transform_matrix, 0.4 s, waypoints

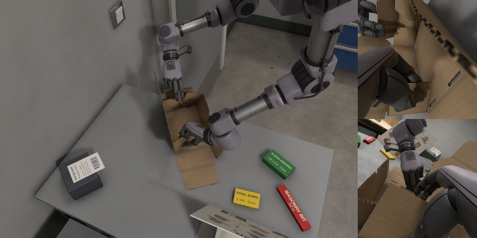R 287 -144 97, 0 38 -93, 14 92 37, 79, tips 12 -8 121, 24 88 125, 5 85 125, -11 40 66, -27 38 59. L 314 50 28, 66 -2 -75, -11 99 -12, 0, tips 12 -39 124, 21 -53 126, 5 -50 125, -12 -43 56, -28 -41 51. Base. Camera 424 706 1012, -9 -62 -78, -98 21 -5
right matrix: -0.991 0.137 0.004 0.287 0.129 0.917 0.377 -0.144 0.048 0.374 -0.926 0.097; gripper: 0.079; thumb: 0.012 -0.008 0.121; index: 0.024 0.088 0.125; middle: 0.005 0.085 0.125; ring: -0.011 0.040 0.066; little: -0.027 0.038 0.059
left matrix: -0.744 -0.113 0.659 0.314 -0.164 0.986 -0.016 0.050 -0.648 -0.120 -0.752 0.028; gripper: 0.000; thumb: 0.012 -0.039 0.124; index: 0.021 -0.053 0.126; middle: 0.005 -0.050 0.125; ring: -0.012 -0.043 0.056; little: -0.028 -0.041 0.051
base: 0.000 0.000 0.000

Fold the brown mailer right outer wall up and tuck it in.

right matrix: -0.984 0.179 0.001 0.280 0.157 0.859 0.488 -0.138 0.086 0.480 -0.873 0.084; gripper: 0.058; thumb: 0.015 0.016 0.124; index: 0.024 0.084 0.126; middle: 0.005 0.080 0.125; ring: -0.011 0.040 0.063; little: -0.027 0.038 0.057
left matrix: -0.742 -0.106 0.663 0.311 -0.161 0.987 -0.023 0.050 -0.651 -0.124 -0.749 0.025; thumb: 0.021 -0.076 0.104; index: 0.019 -0.033 0.116; middle: 0.005 -0.034 0.114; little: -0.027 -0.040 0.051
